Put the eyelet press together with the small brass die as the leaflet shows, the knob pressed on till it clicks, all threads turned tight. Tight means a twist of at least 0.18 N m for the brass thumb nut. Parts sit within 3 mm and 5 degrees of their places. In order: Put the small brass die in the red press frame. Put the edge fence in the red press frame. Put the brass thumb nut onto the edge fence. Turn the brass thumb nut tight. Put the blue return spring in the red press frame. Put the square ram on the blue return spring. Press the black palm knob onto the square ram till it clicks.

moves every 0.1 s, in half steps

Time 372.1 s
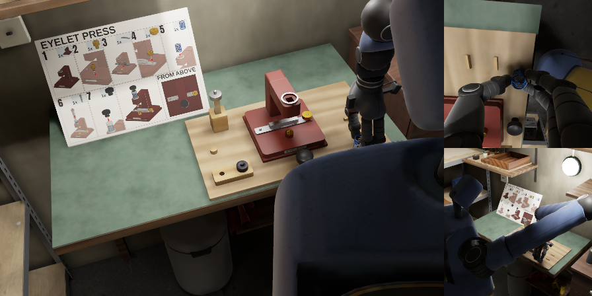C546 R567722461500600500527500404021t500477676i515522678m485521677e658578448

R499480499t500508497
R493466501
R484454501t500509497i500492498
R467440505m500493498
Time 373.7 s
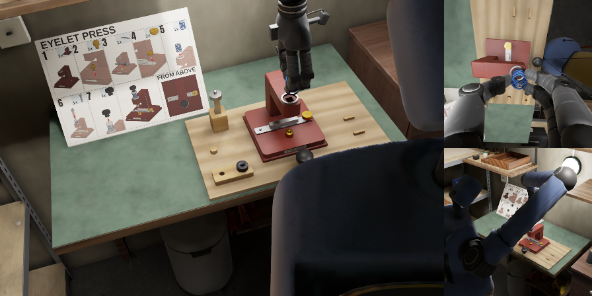C546 R524678470501600500527500404021t500478676i515522678m485520678e623554442

hold
R499500499
hold
hold
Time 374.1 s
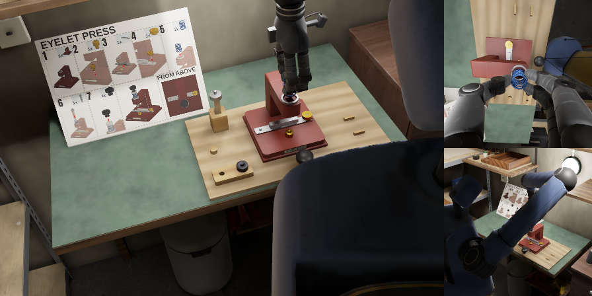C546 R523679471500600500527500404021t500478676i515522678m485520678e623555442

hold
R497504497
R500508497
R500510497
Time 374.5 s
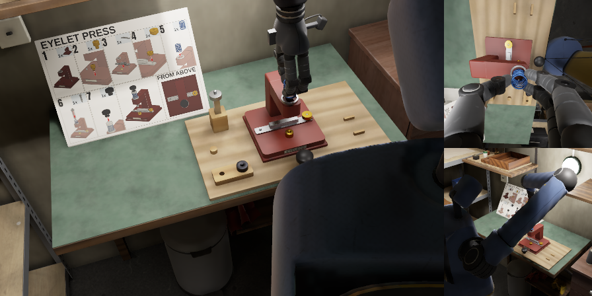C546 R523681471500600500527500404021t500478676i515522678m485520678e623556443

R499508499
R497508497
R497510497
R499512499
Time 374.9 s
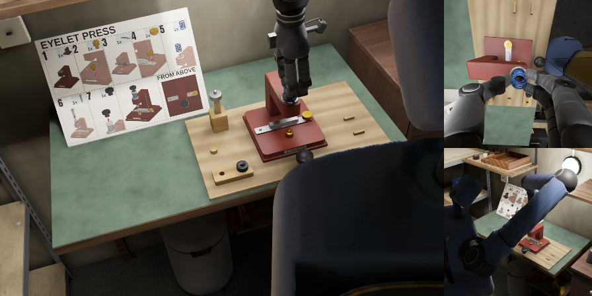C546 R523683471500600500527500404021t500478676i515522678m485520678e623557444

R499510499
R499506499
hold
hold
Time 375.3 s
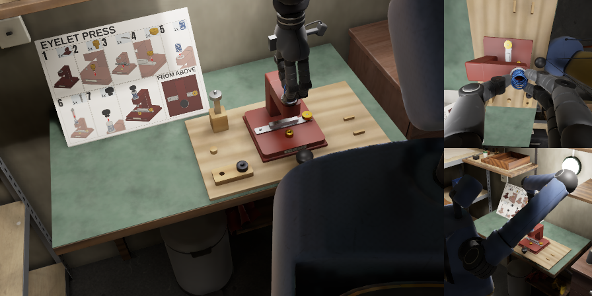C546 R523684471500600500527500404021t500478676i515522678m485520678e623558444

R497498497t500508497i500493498m500495498
Rt500503499i500498499m500498499
Rt500499500i500501500m500501500
Rt500498500i500502500m500502500
Rt500497500i500503500m500503500
